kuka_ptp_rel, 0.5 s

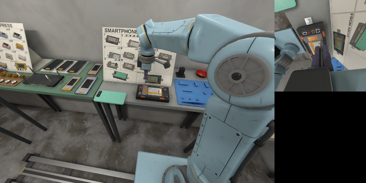R joints -13 12 20 94 -31 90 -84, 445 212 102, 0 0 -100, 100 0 0, 7. Torso joints 257. Base. Head 8 46. Camera 20 196 425, 69 10 -72, 14 -99 0

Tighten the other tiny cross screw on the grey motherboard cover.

PTP_REL {A1 3.19, A2 0.37, A3 3.56, A4 0.47, A5 -0.61, A6 -0.38, A7 -30.73}
GRIP(0.5)
